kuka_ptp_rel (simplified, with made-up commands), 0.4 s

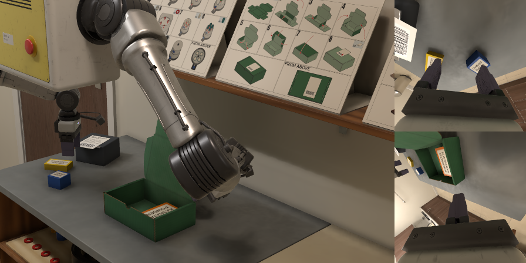R joints -21 55 -20 120 77 -56 19, 240 -253 176, -1 64 -77, 1 -77 -64, 0. L joints -15 59 -28 112 41 -68 -9, 261 391 109, 0 0 -100, -71 -70 0, 73. Torso joints 558. Base. Camera -735 -1294 855, 64 69 -34, 74 -68 1

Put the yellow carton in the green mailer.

R: GRIP(0.5)
L: PTP_REL {A1 -0.68, A2 7.23, A3 -0.11, A4 -9.58, A5 10.18, A6 10.90, A7 -18.34}
